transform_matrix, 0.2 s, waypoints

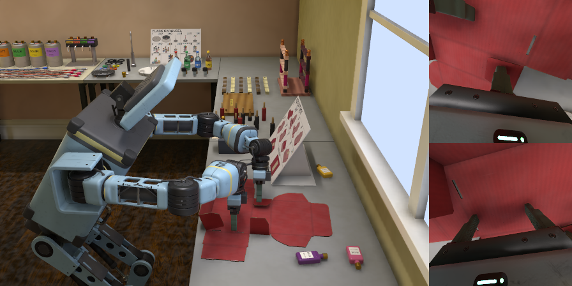R 542 -24 15, 0 0 -100, -1 100 0, 100. L 626 114 24, 0 -31 -95, 0 95 -31, 0. Base. Camera 675 -1494 1010, -13 90 -42, 99 13 -2
right matrix: -1.000 -0.011 0.004 0.542 -0.011 1.000 0.000 -0.024 -0.004 0.000 -1.000 0.015; gripper: 0.100
left matrix: -1.000 0.004 0.003 0.626 0.003 0.952 -0.307 0.114 -0.004 -0.307 -0.952 0.024; gripper: 0.000
base: 0.000 0.000 0.000

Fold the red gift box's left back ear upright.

right matrix: -1.000 -0.010 -0.003 0.540 -0.010 1.000 -0.001 -0.021 0.003 -0.001 -1.000 0.017; gripper: 0.110
left matrix: -1.000 0.002 -0.003 0.629 0.003 0.966 -0.257 0.126 0.002 -0.257 -0.966 0.048
